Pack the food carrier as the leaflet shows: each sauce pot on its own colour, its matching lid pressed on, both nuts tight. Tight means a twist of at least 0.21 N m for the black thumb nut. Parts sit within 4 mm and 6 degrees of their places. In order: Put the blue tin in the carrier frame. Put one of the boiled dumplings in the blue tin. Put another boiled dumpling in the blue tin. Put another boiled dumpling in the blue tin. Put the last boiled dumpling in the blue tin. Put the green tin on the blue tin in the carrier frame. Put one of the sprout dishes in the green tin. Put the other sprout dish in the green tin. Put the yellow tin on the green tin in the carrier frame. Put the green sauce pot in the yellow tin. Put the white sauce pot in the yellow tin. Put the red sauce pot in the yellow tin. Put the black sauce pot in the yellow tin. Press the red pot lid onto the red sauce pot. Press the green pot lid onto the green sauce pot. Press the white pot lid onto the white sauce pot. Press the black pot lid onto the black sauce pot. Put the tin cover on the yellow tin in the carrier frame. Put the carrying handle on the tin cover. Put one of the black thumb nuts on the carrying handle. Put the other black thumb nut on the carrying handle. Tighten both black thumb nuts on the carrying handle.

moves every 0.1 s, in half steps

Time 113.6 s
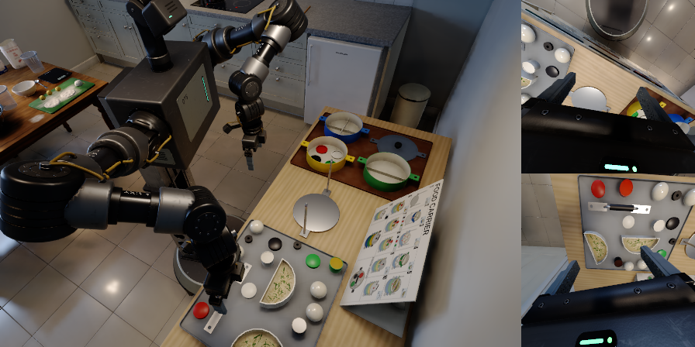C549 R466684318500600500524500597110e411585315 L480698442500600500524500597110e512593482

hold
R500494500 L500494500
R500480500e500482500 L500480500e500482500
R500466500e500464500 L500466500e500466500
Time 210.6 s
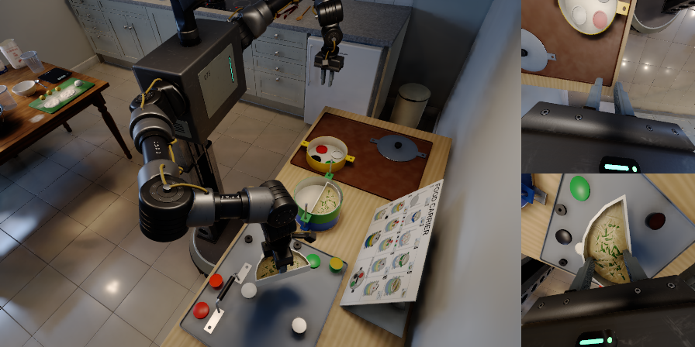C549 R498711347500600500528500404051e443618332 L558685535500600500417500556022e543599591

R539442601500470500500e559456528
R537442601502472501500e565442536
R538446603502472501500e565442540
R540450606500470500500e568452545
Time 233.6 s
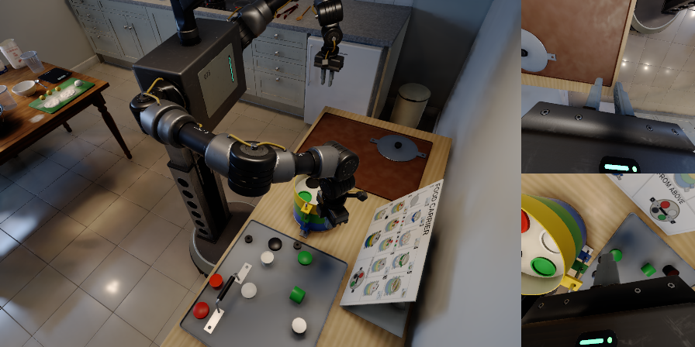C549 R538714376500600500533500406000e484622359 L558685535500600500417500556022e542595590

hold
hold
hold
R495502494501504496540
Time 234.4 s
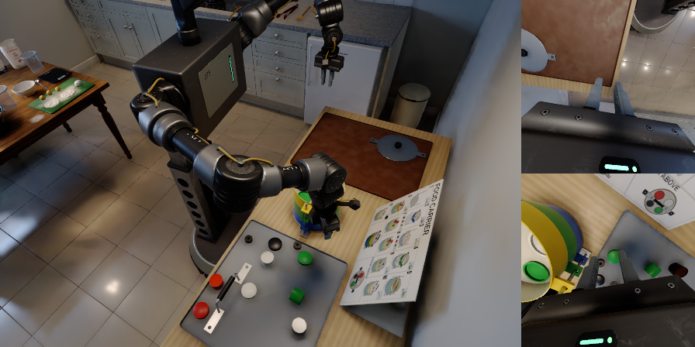C549 R534717372508600502523500403036e476625351 L558685535500600500417500556022e542595590

R462528460505530474528
R462528460504530474500
R462528460502530473500
R464528460500530473500
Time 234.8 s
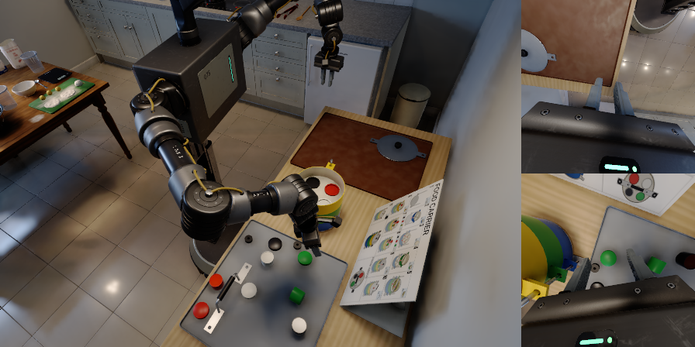C549 R526723363528596500500500400064e459631339 L558685535500600500417500556022e542595590

R462530458500530473500
R462528458499530475500
R463528456497530474500
R463528456495530474500
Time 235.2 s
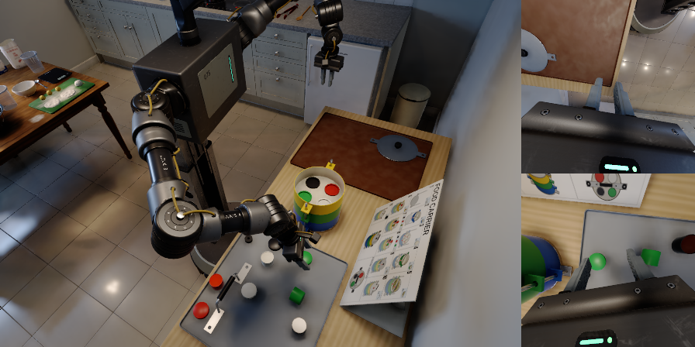C549 R519729355544590491479500402064e442638332 L558685535500600500417500556022e542595590

R461528455493530475500
R461526455493530475500
R461526455491530474500e433530493
R459526455490528476500e440528497
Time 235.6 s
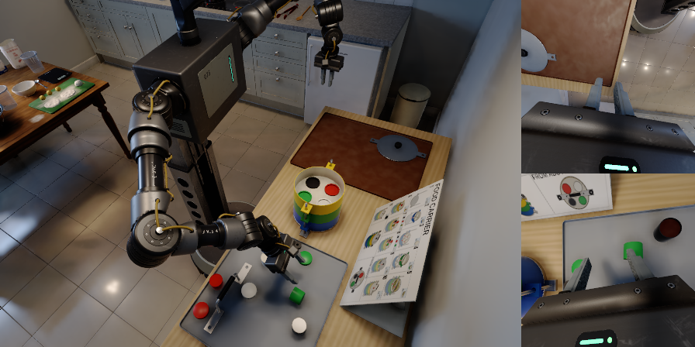C549 R511734346554580476460500409064e428645330 L558685535500600500417500556022e542595590

R461526457488528476500e448528499
R466522461489526480500e458530502
R472518469490520485500e470526504
R482510478493514489500
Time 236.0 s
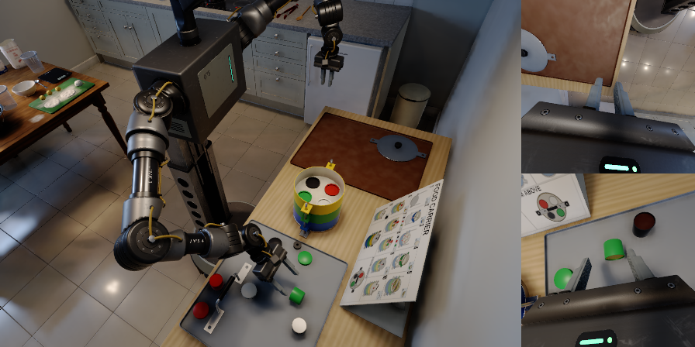C549 R504738338559571462445500416064e420650330 L558685535500600500417500556022e542595590

R487508486496508493500
hold
hold
hold
R505508497
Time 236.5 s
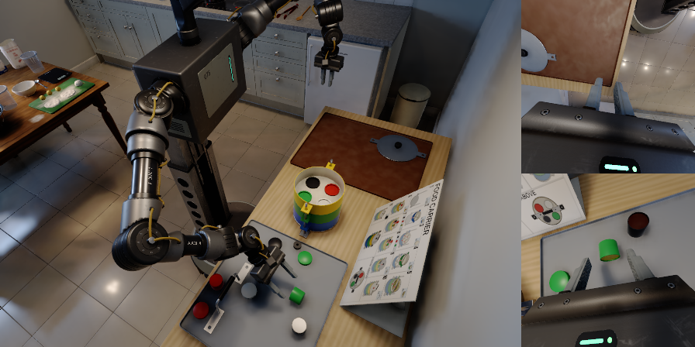C549 R504739337559570460443500418064e418651330 L558685535500600500417500556022e542595590

R511518493
R518530489
R522538483
R523540484
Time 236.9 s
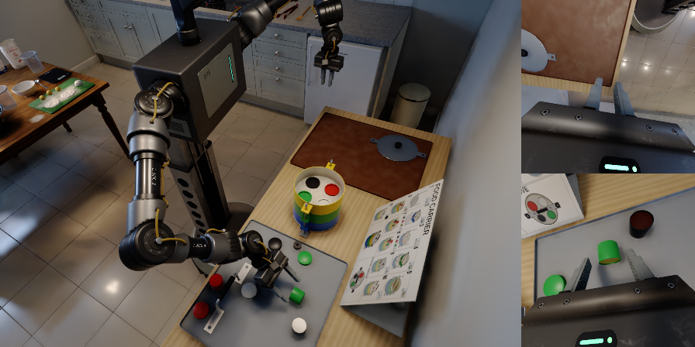C549 R506743335560569460444500417064e422654332 L558685535500600500417500556022e542595590

R521538485
R515526490
R509516492
R503506497
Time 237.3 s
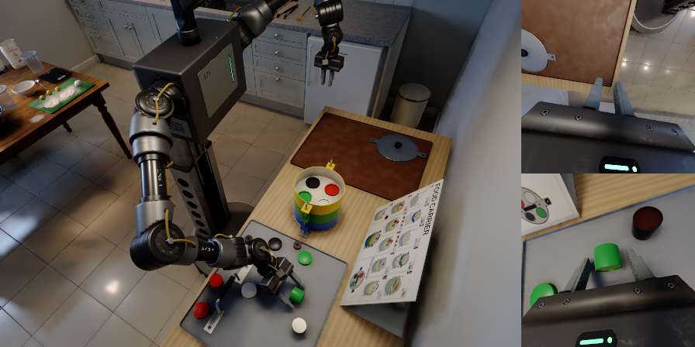C549 R510750332559570460444500417064e425658333 L558685535500600500417500556022e542595590

hold
hold
hold
R500500500500500500460
R500500500500500500460
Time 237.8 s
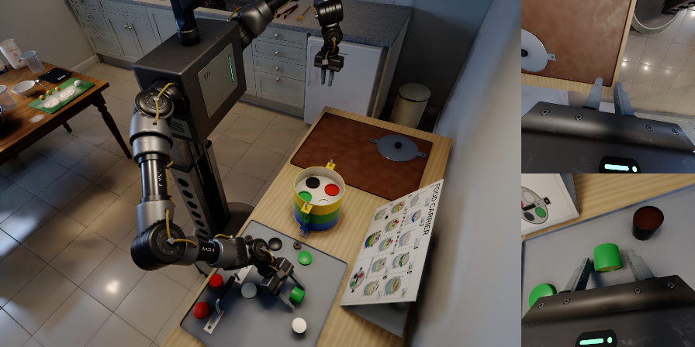C549 R510750332559569460444500417063e426658333 L558685535500600500417500556022e542595590

R500500500500500500460
R500500500500500500460
R500500500500500500460
R500500500500500500490
R500494500500500500490
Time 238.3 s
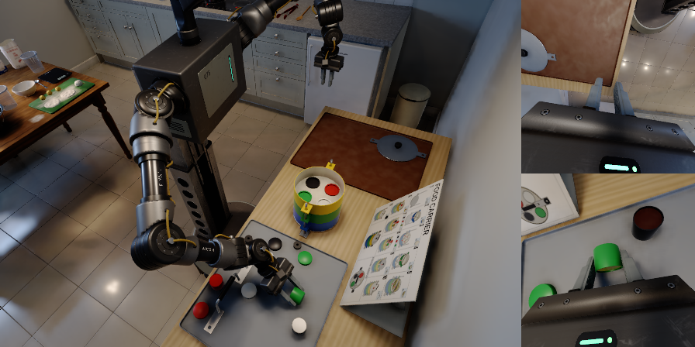C549 R510750332559569460444500417043e426658333 L558685535500600500417500556022e542595590

R500482500500500500490
R498464499501498502500
R496446499502494507500
R494446500507486512500
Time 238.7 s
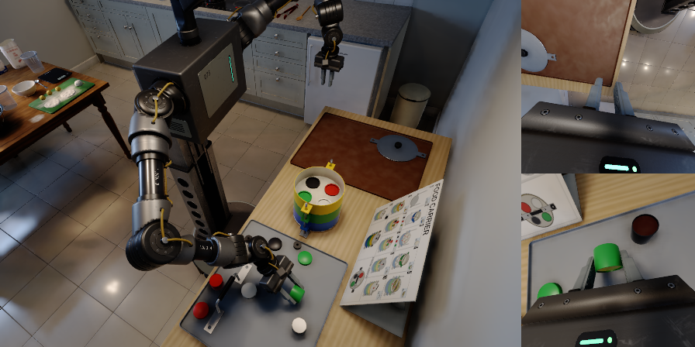C549 R510744332559571461445500416043e423654332 L558685535500600500417500556022e542595590

R489466501511478520500
R485486500514472525500
R484498499515472527500
R484504499512472529500e518468495
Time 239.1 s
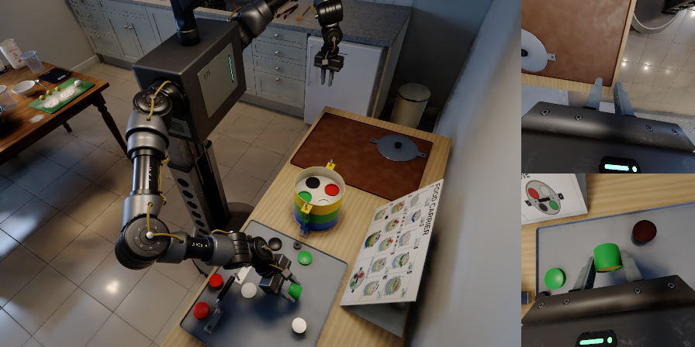C549 R507740332553582477460500408043e421646329 L558685535500600500417500556022e542595590

R484504499510472530500
R484502499508470529500
R484502499508472529500
R482502499506472529500
